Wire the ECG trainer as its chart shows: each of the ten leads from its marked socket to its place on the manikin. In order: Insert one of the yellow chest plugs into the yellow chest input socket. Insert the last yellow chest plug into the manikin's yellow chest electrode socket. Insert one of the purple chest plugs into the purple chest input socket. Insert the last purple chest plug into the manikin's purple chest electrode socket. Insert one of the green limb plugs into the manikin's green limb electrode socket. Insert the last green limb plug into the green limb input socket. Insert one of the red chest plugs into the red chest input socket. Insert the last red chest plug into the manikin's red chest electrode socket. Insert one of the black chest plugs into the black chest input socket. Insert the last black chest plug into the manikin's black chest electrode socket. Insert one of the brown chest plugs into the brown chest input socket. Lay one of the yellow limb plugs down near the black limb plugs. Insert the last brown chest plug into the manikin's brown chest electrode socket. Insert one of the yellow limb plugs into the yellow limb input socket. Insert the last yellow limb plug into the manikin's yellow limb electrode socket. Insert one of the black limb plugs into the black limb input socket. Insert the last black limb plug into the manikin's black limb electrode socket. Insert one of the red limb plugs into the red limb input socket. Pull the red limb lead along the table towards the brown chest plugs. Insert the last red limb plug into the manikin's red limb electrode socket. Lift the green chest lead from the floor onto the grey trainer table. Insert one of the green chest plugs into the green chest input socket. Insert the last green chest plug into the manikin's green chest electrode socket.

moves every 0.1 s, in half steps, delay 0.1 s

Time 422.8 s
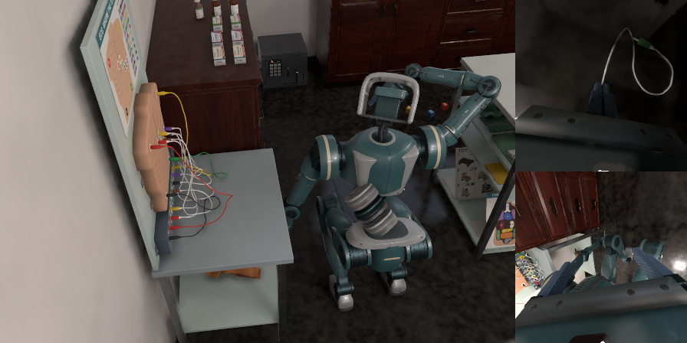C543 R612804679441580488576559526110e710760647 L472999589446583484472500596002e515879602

B498495537
B498494547
B497494557
B497493564
B496492572
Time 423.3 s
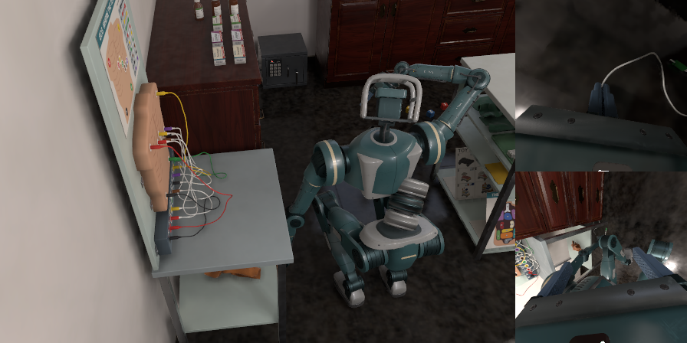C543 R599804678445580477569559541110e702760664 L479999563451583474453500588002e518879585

B496492576
B496492579
B497491581
B497491579
B497491577
